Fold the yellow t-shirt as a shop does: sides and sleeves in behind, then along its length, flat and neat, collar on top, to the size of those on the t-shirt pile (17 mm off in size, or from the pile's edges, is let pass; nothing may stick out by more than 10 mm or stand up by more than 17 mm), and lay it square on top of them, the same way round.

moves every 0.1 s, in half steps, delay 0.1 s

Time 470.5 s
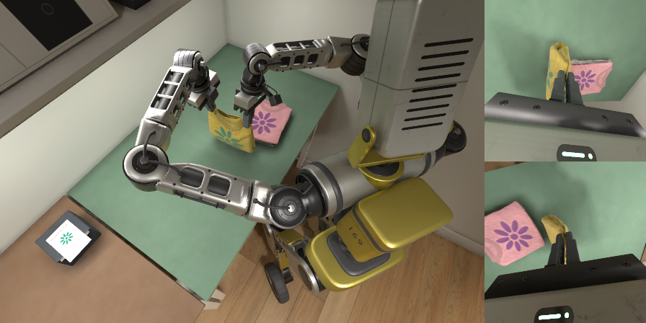C560 R503657374489598483447480418005e579612397 L474657393513597520552476582006e450614312

R487500485499494502500 L482500476500494500500 B500500487
R487500485500494500500 L483500479500494500500 B500500488
R487500485500496500500 L484500482500494500500 B500500489
R489498486500496500500 L486500483500494500500 B500500490
R490498489500496500500 L488498483 B500500491
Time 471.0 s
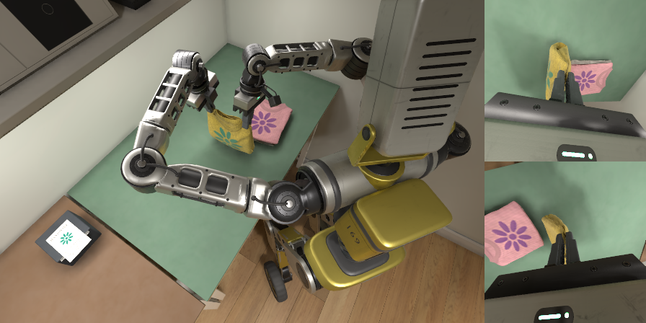C560 R502657373489598483448479417005e579612393 L473657392513597521551476582006e449616311

R492500490500496500500 L490500484500496500500 B500500491
R492500490500496500500 L491500487 B500500492
R493500492 L490500489500496500500 B500500494
R493500492500496500500 L490500489 B500500495
R494500493 L492500490500498500500 B500500496
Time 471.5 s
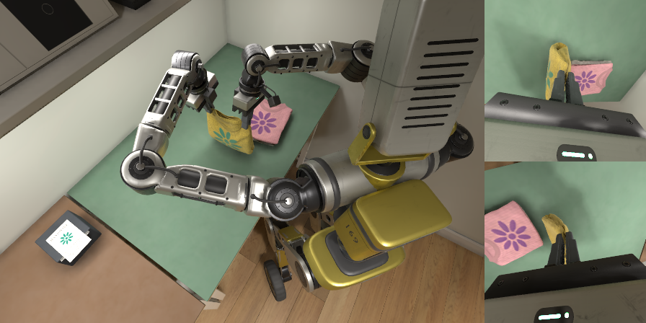C560 R502657373489598483448480417005e579613391 L472657391513597521551475582006e448618311

R496500494 L495498491500498500500 B500500497
R497500497 L496498494
R497500497500498500500 L495500496500498500500
R497500497 L497500497
L499500497
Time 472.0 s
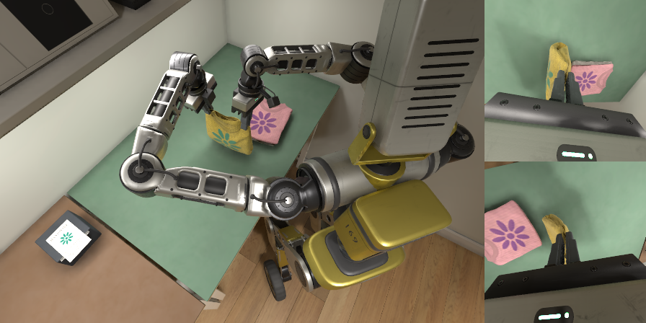C560 R501657372489598483449480416005e578613390 L472657390513597521550475583006e448618310

hold
R498500499 L498500499
hold
hold
hold
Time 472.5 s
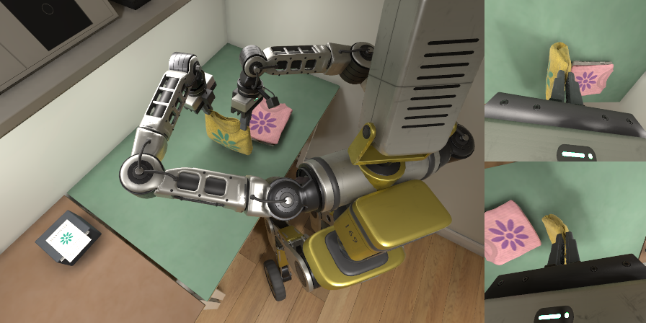C560 R501657372489598483449480416005e578613390 L471657390513597521550475583006e448618309

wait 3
R507492503 L505492502497498501500
R512484508503498499500 L512484503495498502500
R517480510503498497500 L515480505494496504500
R518480508503498497500 L515480505493496506500
R522480510503498497500 L517480506491496505500
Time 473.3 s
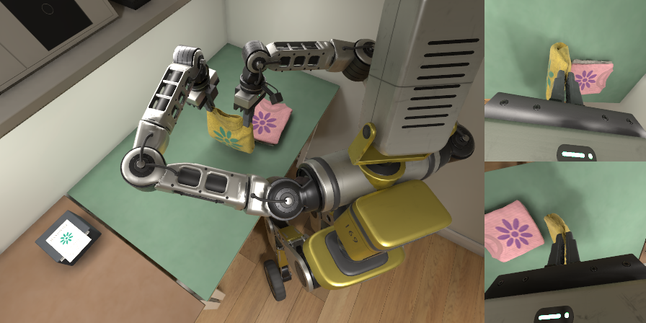C560 R504653374491598485450482415005e580610391 L474653391510598517549480585006e449615314

R524482511503496497500 L522480506491496505500
R525484512503496497500 L523484506491494505500
R528488511503496497500 L525488507491494505500
R533490511503496497500 L528490506491494505500
R534490513503496497500 L531490505491494505500
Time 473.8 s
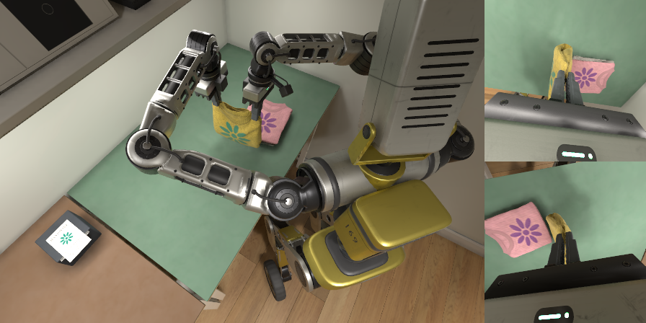C560 R511649376494599488453487413005e585607394 L481649392505599509545490589006e452610322

R534490513503496497500 L531492505489494504500
R533494511503496497500 L530494507489494504500
R532498512503496497500 L530498507489494504500
R531500514503498497500 L528500506491494505500
R527502512503498497500 L525502507491494505500
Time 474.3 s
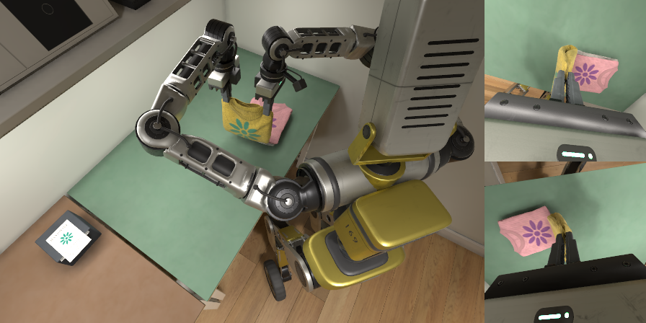C560 R520648380496600491455491411005e592606398 L489648394500600500540500592005e457606330

R525502512503498497500 L523502508491494505500
R523504513503498499500 L522504510492496503500
R521504512503498499500 L518504508493496501500
R513504506 L511504505
hold
